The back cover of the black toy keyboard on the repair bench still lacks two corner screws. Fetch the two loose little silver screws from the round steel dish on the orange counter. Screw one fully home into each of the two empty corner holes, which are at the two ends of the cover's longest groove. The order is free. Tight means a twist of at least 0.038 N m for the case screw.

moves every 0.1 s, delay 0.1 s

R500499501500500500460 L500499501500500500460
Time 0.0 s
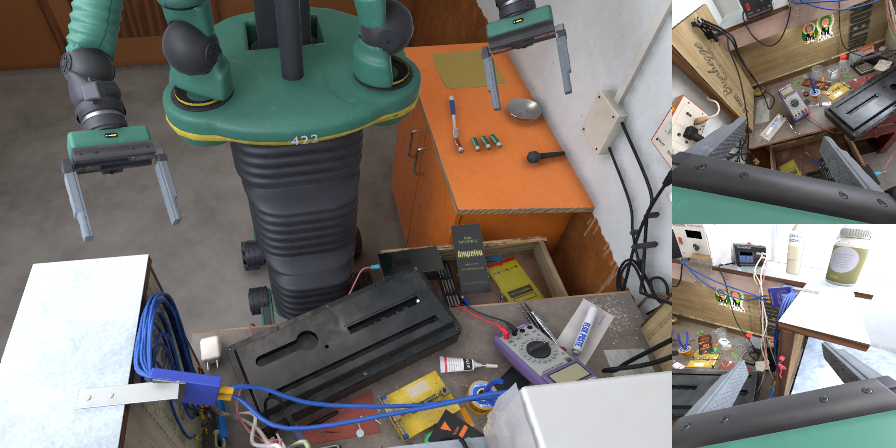C550 R430644367533542416417471453110e431561476 L591645439513561422412543519110e516563495

R502501503500498501460 L502503500500500500460
R505506507500495502460 L504509497501500500460
R511514513501490505460 L510521493502501501460
R518523520502485509460 L516534489503501501460
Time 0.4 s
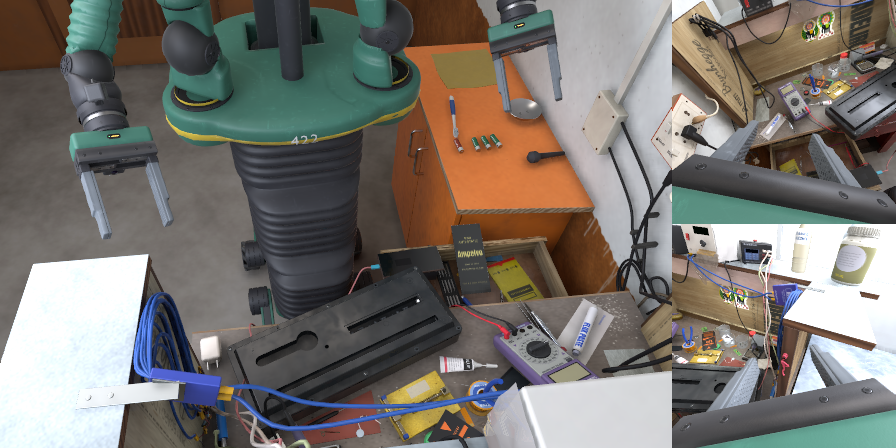C550 R432647369538544419422469446061e430562474 L593649438513562422412543520062e522562495

R524532526502479512462 L522546485504501501460
R529538529502475514500 L527555482504501501462
R531542528503473515500 L527557481505501501500
R532542524503472516500 L526554483505501500500
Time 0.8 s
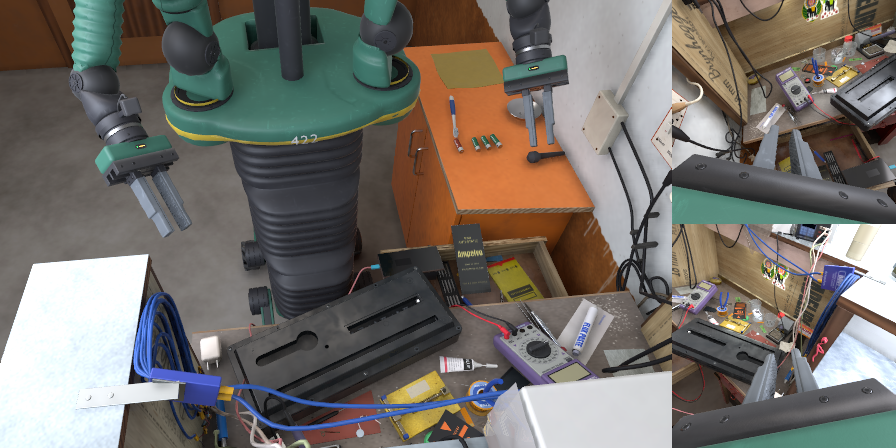C550 R442661379551554433446459427023e428562469 L602668431509566425411540524011e543563493

R530540518503473515500 L522546486504501500500
R527538514503475514500 L517537489503500500500
R522532510503479511500 L512525492503500500500
R518525508502483509500 L507515495
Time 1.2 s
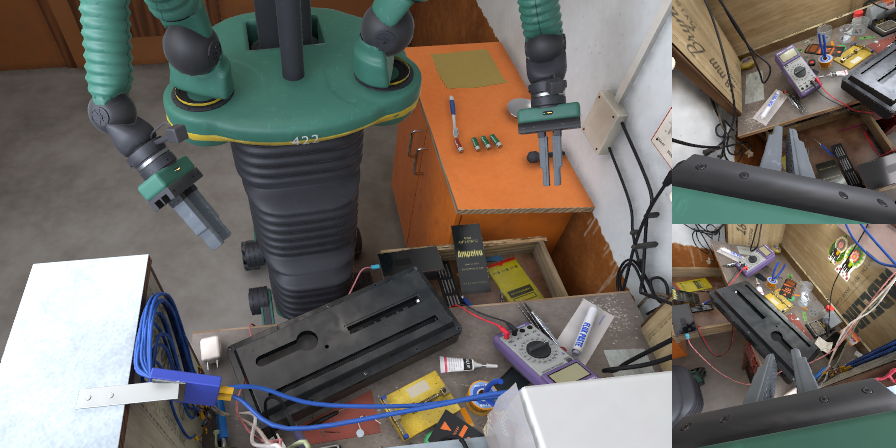C550 R454678386559568456486455412023e424565457 L610687425507570429411537528008e566571487

R512517506501488507500 L503506498
R507510504501492505500
R503505503
hold
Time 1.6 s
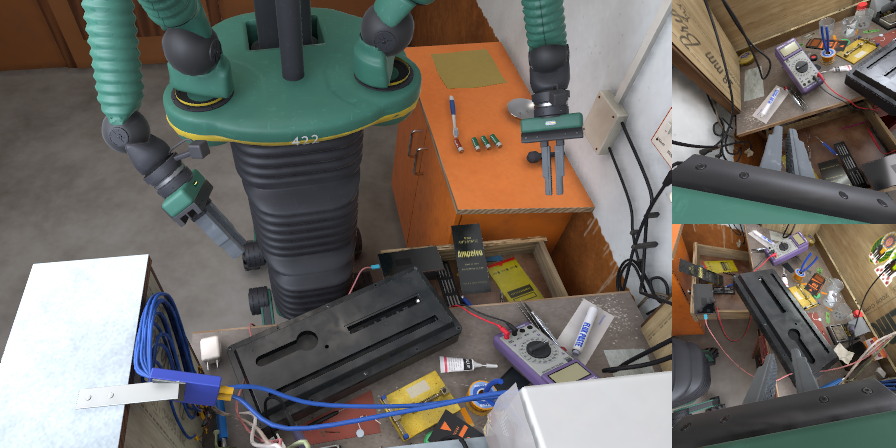C550 R460685387559574468505457410023e424568449 L612690424507571430411537528008e571574485

R499499501500500500500
hold
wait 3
R498498501 L499497502
hold
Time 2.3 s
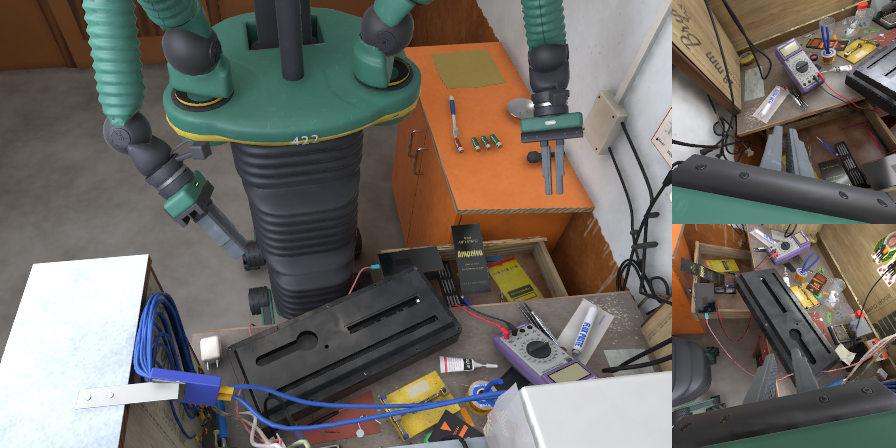C550 R460685387559574468505457410023e424568449 L612690424507571430411537528008e571574486

R498498502
hold
hold
hold
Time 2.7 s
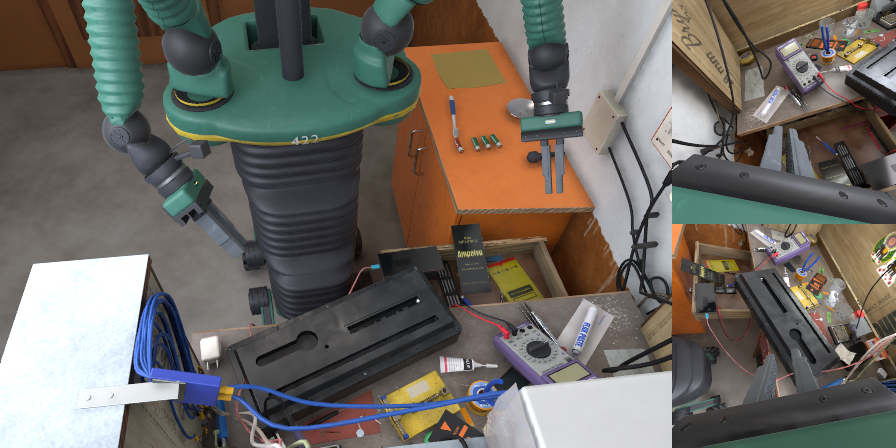C550 R459685388559574468505457410023e424567450 L612690424507571430411537528008e570574486

B501500504
B504499515
B508498530
L499498500 B511498545
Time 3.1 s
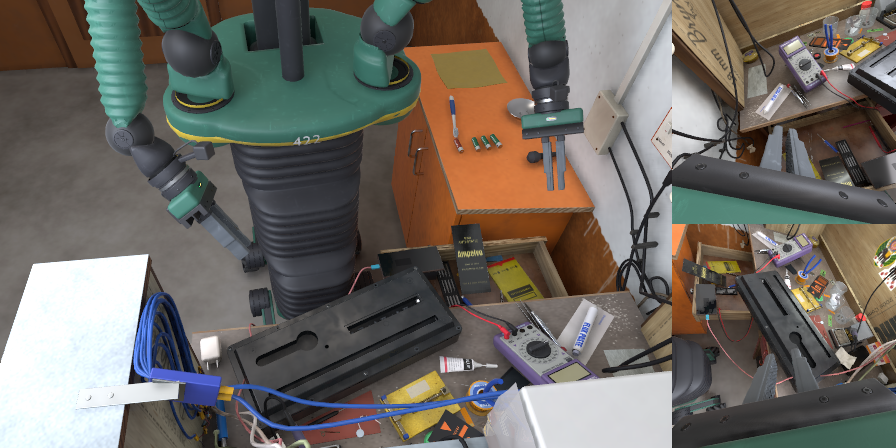C550 R465685385560574470509457410023e427567446 L615690429511571430410537524008e571574488

B514498557
B516498564
B517497568
B517497568
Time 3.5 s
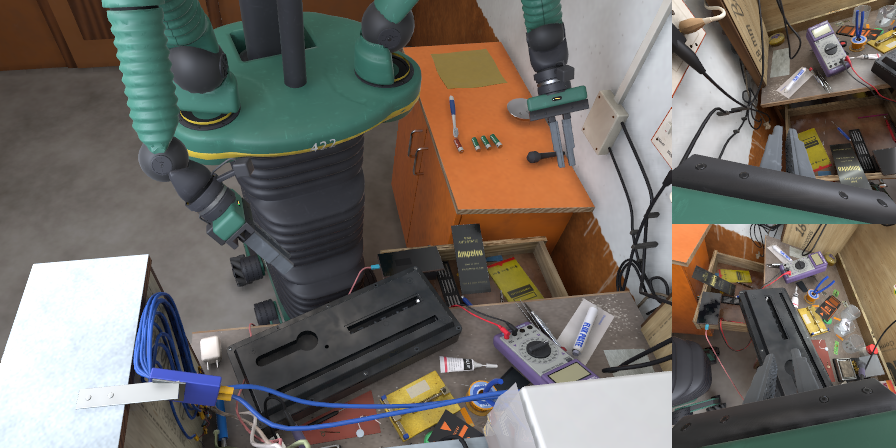C550 R487685378565574482526457414023e438567430 L627689449524571433407537506008e572573499

B516497564
B514498555
B511498542
B507499527
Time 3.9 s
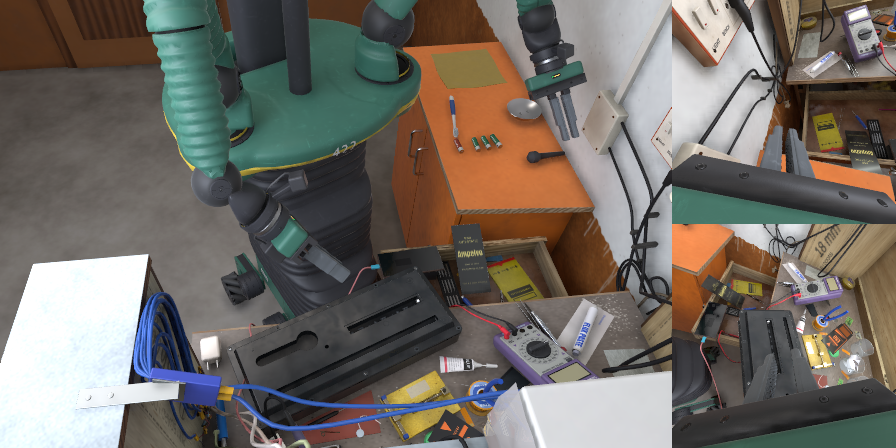C550 R508685375566574493540457419023e451567418 L634690468534571438408537491008e571573508

B503500512
hold
hold
hold
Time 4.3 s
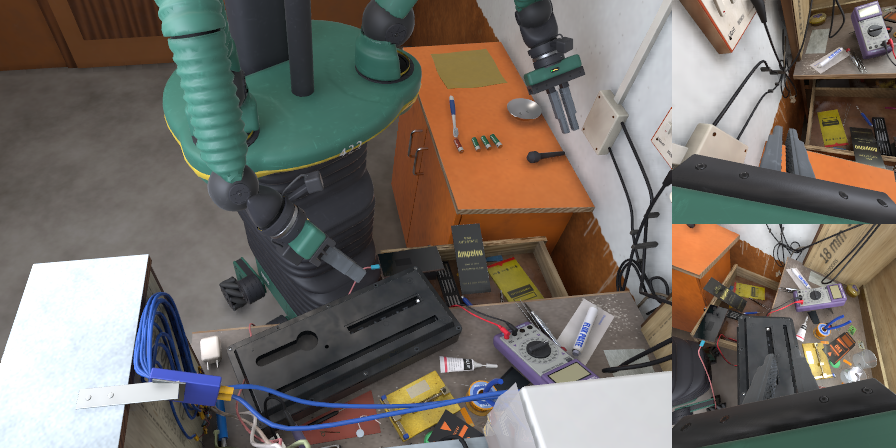C550 R511685375567574495542457420023e453567417 L635689471536571439408537489008e571573510

R499499499
hold
hold
hold
R495505497498499503500 L498500503502502498500
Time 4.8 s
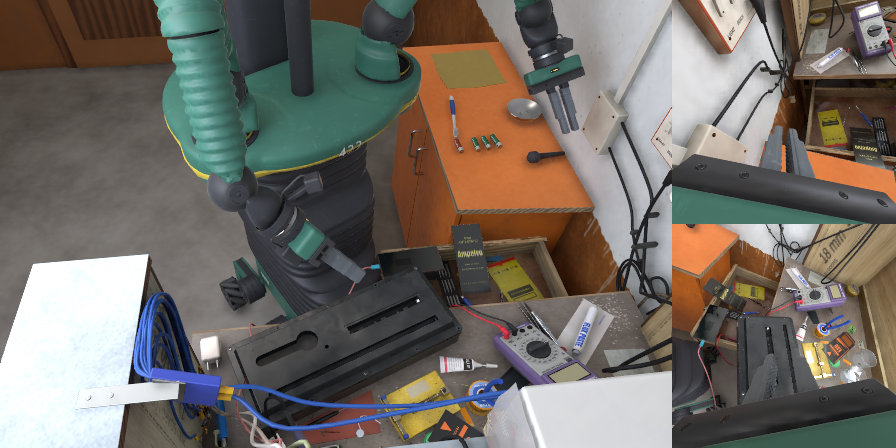C550 R510685374567574495542457420023e453567417 L635689470536571439408537489008e571573510

R489513493496498507500 L497502507504506496500
R480525486492497514500 L496505513509511492500
R471536479488495520500 L495507519513516489500
R463542472485493526500 L493509525516520486500
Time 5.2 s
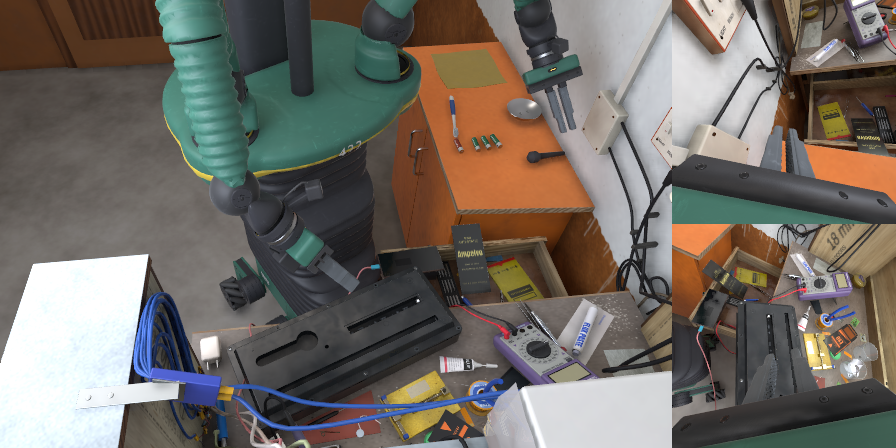C550 R505693370556583491551457425023e455569413 L634691474535573441411545503008e571574510

R456543466483491531500 L492511528518523484500
R454536463481490533500 L492513529519524483500
R455527461480489532500 L493513529519524483500
R458517458479489532500e521516483 L494513530519525483500
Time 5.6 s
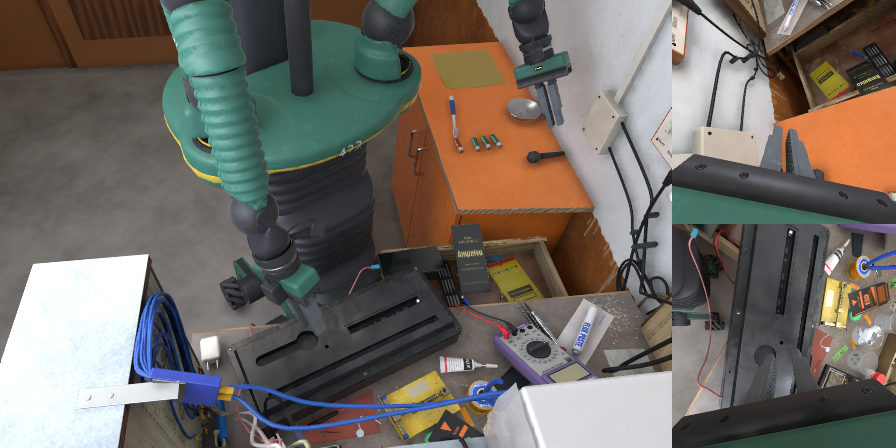C550 R489708358524594478573467440023e459574406 L632696484535578448428558538008e571574512

R463509456479489531500 L494512531519526484500
R471500455479489529500 L495513531519526486500
R477496456481490525500 L497515531519527487500
R482504459487493517500 L498516531518528488500
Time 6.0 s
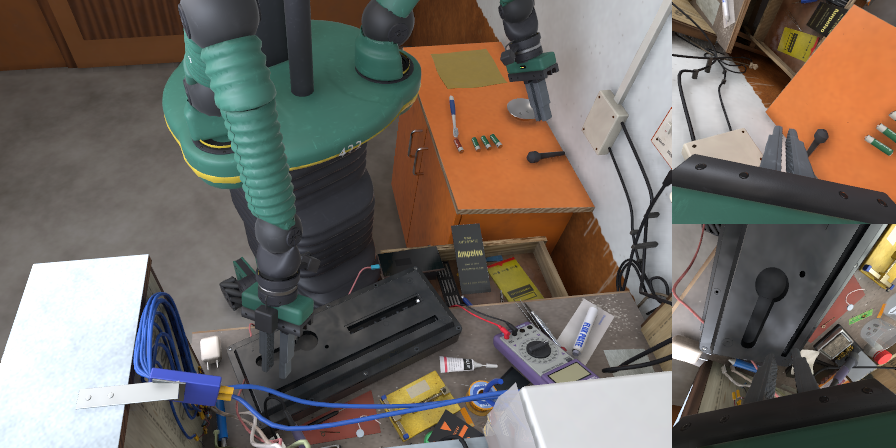C550 R474713340490588453591490460023e468581399 L630702497536582456463556574008e572576516

R486515464493497508500 L499516532518528489500
R490521475 L500516532518529491500
R494522486 L501517533519529492500
R497516494 L502518534519529494500
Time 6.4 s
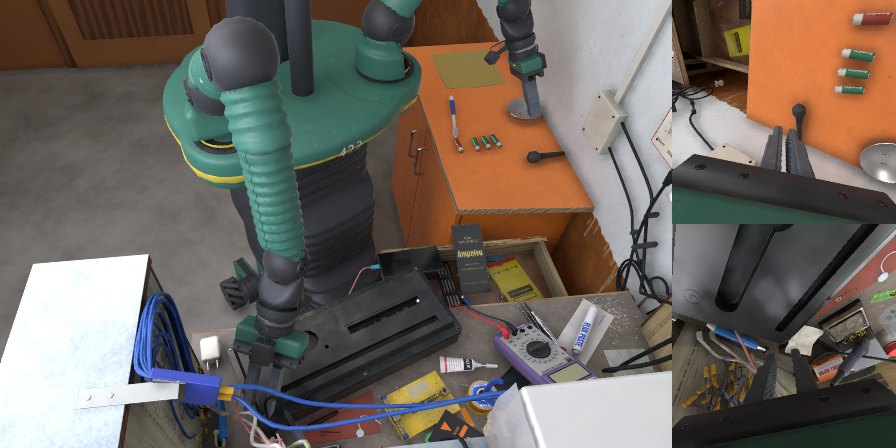C550 R468720325479579442594500467023e472593389 L631711512533588465512533593008e578581522

R499510499 L504519535519529496500
R499504502 L505520535519530497500
R498501504500501500500 L506520535519530498500
R497499508500502500500 L507520535519529499500
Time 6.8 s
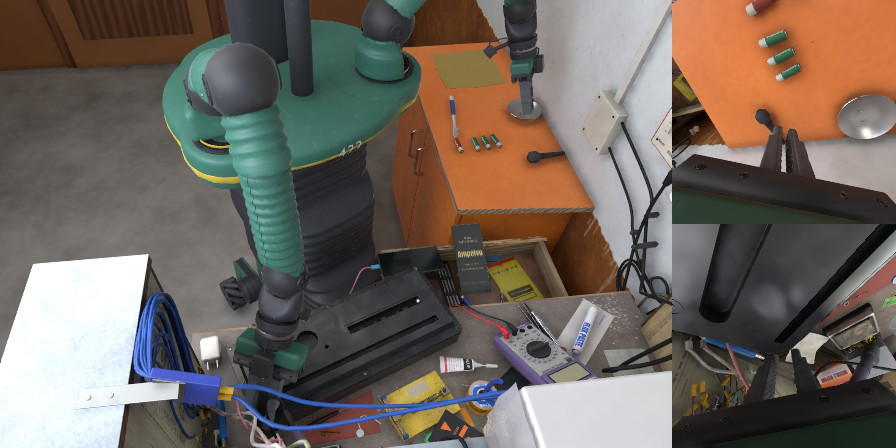C550 R468724325480579442594500467023e472596387 L633718525527593474549510587008e582586524

R497499511500503500500 L507519535519529499500
R497499513500504500500 L507518533518527499500
R497500515500504500500 L507516530517525499500
R497500515500503500500 L506513525514520499500
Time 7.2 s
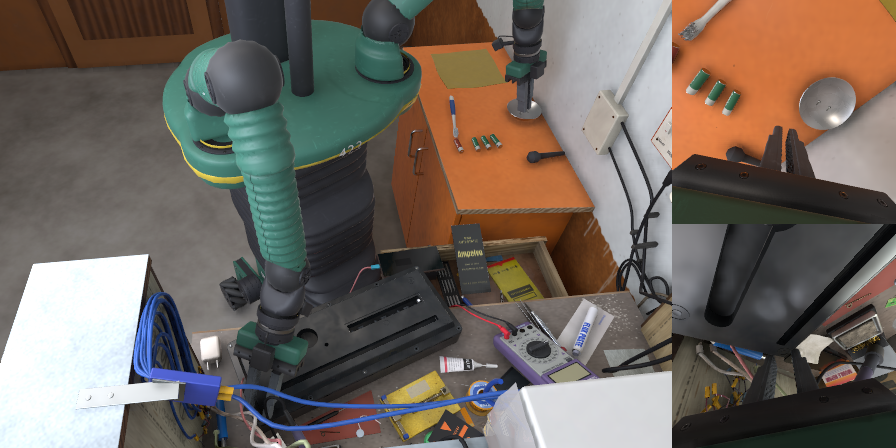C550 R467724329476578443593500462024e474595388 L637728541520598491583487554008e590595525

R497500514501503500500 L504509520511516499500
R495502516501504500500 L501506513508510499500
R495502518501504500500 L500502508505506499500
R496501516501503500500 L499500504502503500500
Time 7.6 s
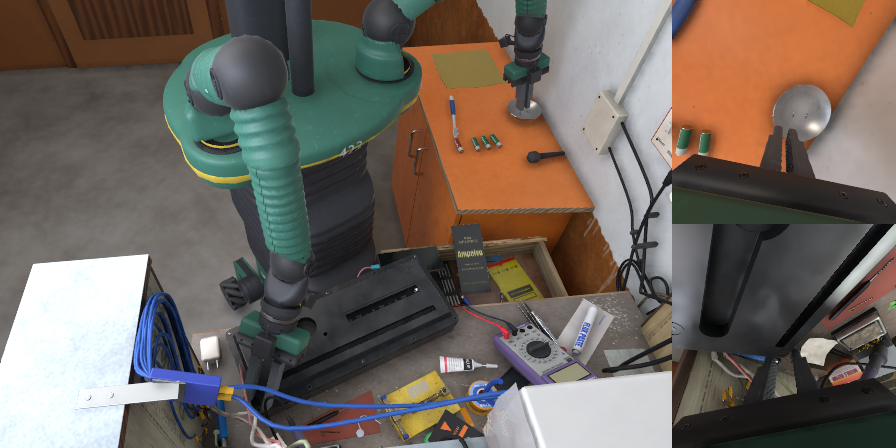C550 R466724334474578443591499457024e475594389 L639733548521598501592480533008e592598526

R495502516502503500500
R495500515501504500500
R496500514501504500500
R497501513
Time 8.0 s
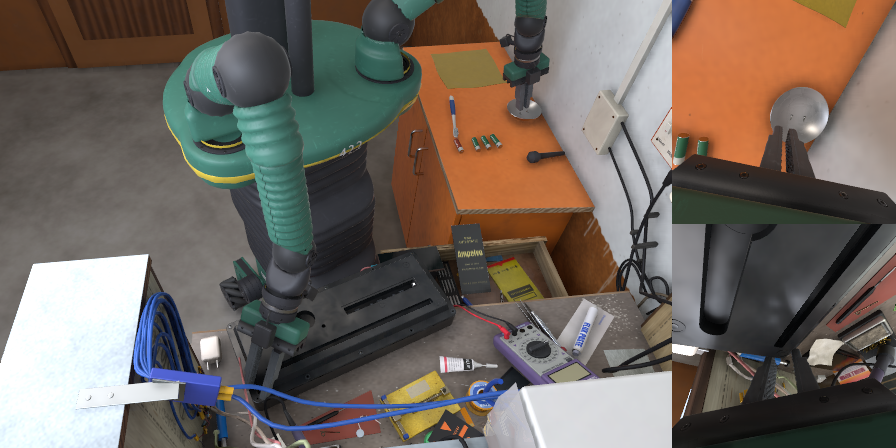C550 R466724338472578444589499454024e476594390 L639733549520598502593480531008e592598526

R498500508501501500500e498500499
hold
R498499503501501500500
R498492502
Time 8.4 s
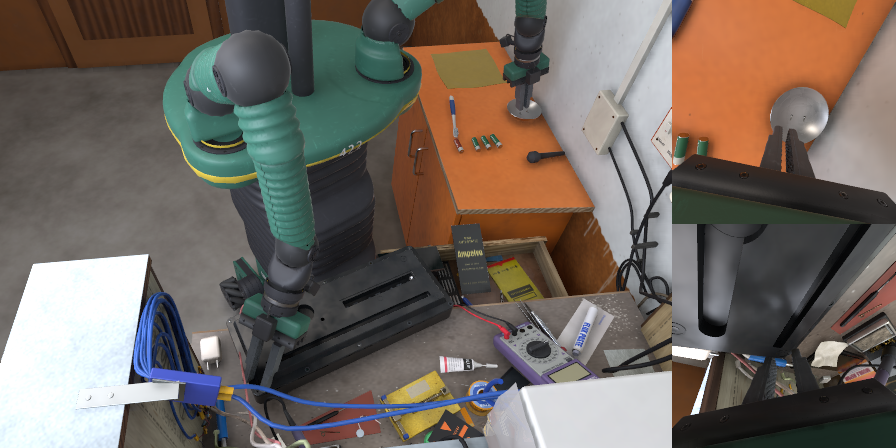C550 R465724342470579446587500451024e476593390 L639733549520598502593480531008e592598526

R499484501
R506470502500500498500
R517463505501500495500
R541479507504502483500
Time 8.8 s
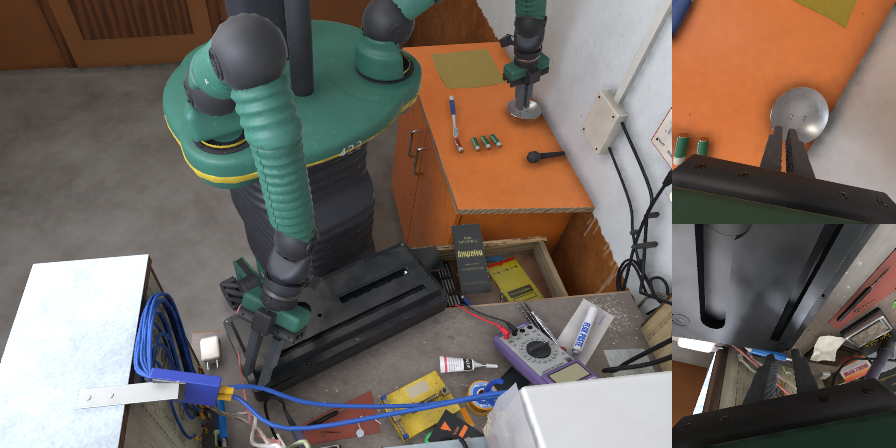C550 R466718342471579446587499451023e474588394 L639733549520598502593480531008e592598526

R562500507508505472500
R572506509512506466500
R575500512514506465500
R574491518517505465500
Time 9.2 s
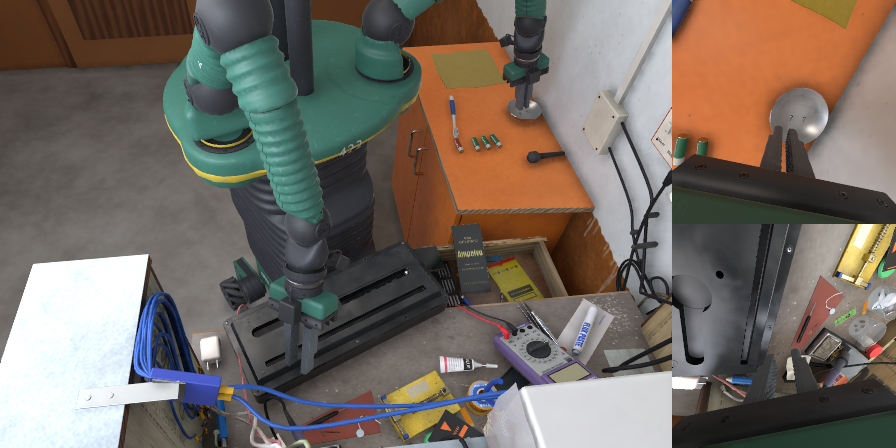C550 R493714346501590457578472443023e468581399 L639733549520598502593480531008e592598525

R571483524519505467500
R562477527521504471500
R553473530523502476500
R542472535525501482500
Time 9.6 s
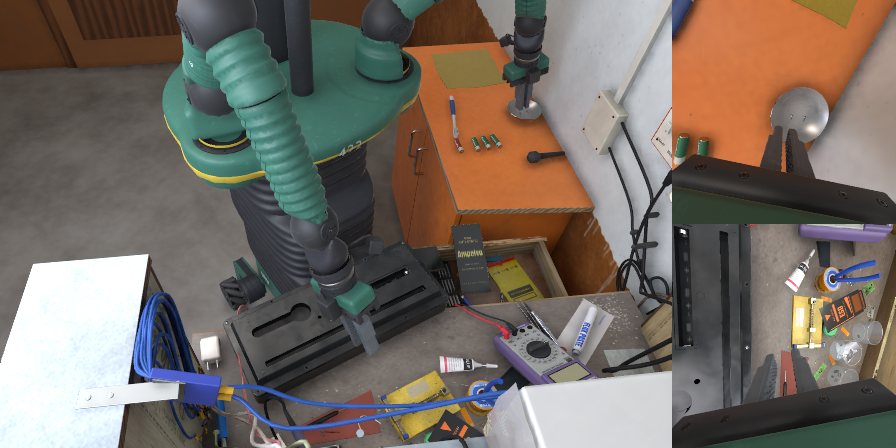C550 R518709354535591477559459430023e467580400 L639733549520598502593480531008e592598525

R528473542528501488500
R512477543528501495500
R499482537525501501500
R494488527519500503500
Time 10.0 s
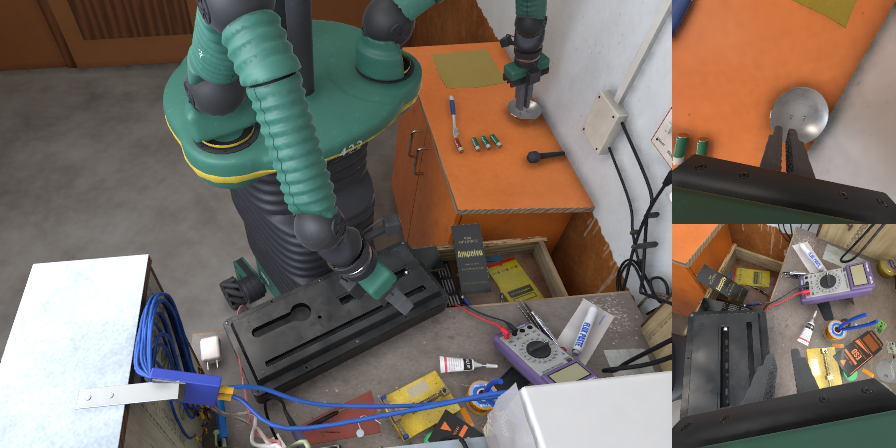C550 R531697372551585512551481416023e472578406 L639733549520598502593480531008e592598525

R493492518512500503500
R494496509506500503500
R496498504
R498499501501500500500
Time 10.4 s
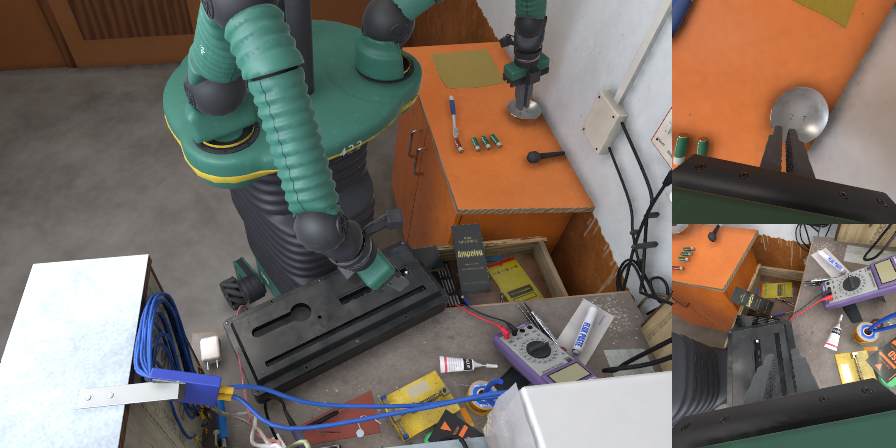C550 R529695378548585524551496414023e473577406 L639733549520598502593480531008e592598525

hold
hold
hold
R497501506501500499488
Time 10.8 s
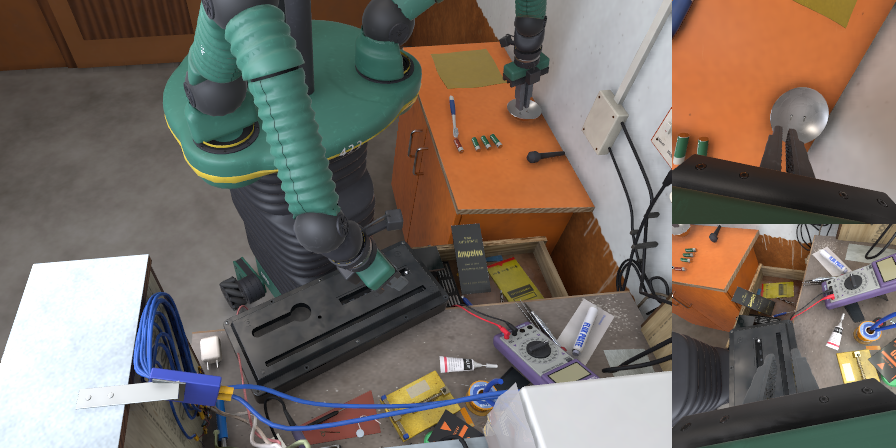C550 R529695378548584524551496414023e473578406 L639733549520598502593480531008e592598525

R494505512
R489511522501501498500
R485517533502501497500
R481522542502501496500
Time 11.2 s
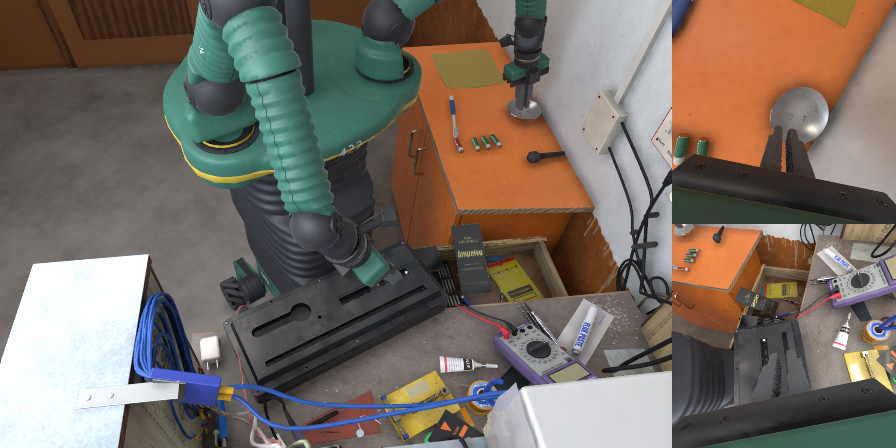C550 R527699385550583525550496413011e470577405 L639733549520598502593480531008e592598525

R478525546502502496500
R478526546503502496500e494510483 L499498500
R480526542503501496500
R483525534502501497500
